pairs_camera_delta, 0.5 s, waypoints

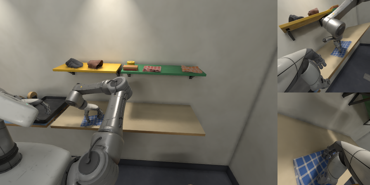R -324 187 1021, -1 90 43, 74 -29 61, 59, tips 12 13 134, 25 88 135, 7 88 135, -12 89 132. L -580 141 860, 25 86 45, -48 52 -71, 41, tips 14 -22 134, 25 -80 135, 7 -80 135, -11 -80 131. Base. Camera 622, 2 -91 -42

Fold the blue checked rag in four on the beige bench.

R: position x=+11 y=+5 z=-1 rotation rx=+0.6 ry=-15.7 rz=-7.9 grip=-1 thumb thumb_x=+0 thumb_y=+0 thumb_z=+0 index index_x=+0 index_y=+0 index_z=+0 middle middle_x=+0 middle_y=+1 middle_z=+0 ring ring_x=+0 ring_y=+0 ring_z=+0 | L: position x=+0 y=+0 z=+0 grip=+1 thumb thumb_x=+0 thumb_y=+0 thumb_z=+0 index index_x=+0 index_y=+0 index_z=+0 | base forward=+0 left=+0 turn_left=+0.0
